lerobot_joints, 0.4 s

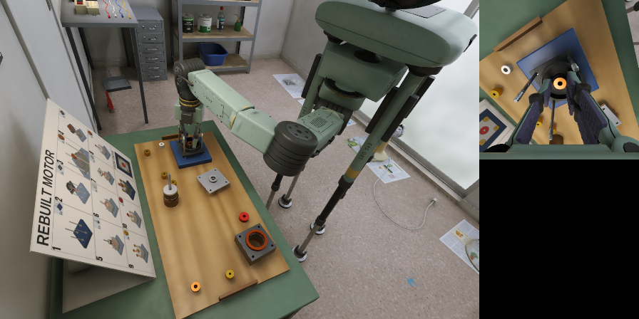R joints -13 102 84 110 77 92 43, 563 -317 78, 0 0 -100, -63 78 0, 24. Torso joints 571. Base. Camera 975 207 646, -58 -42 -69, -68 72 14
{"j1.pos": -13.0, "j2.pos": 101.6, "j3.pos": 84.0, "j4.pos": 109.9, "j5.pos": 77.1, "j6.pos": 91.5, "j7.pos": 43.5, "grip.pos": 20, "t1.pos": 570.7, "forward.pos": 0.0, "left.pos": 0.0, "turn_left.pos": 0.0}

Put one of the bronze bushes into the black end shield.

{"j1.pos": -13.1, "j2.pos": 103.1, "j3.pos": 82.0, "j4.pos": 109.2, "j5.pos": 75.1, "j6.pos": 93.0, "j7.pos": 43.8, "grip.pos": 21, "t1.pos": 570.6, "forward.pos": -0.3, "left.pos": -0.1, "turn_left.pos": 0.0}
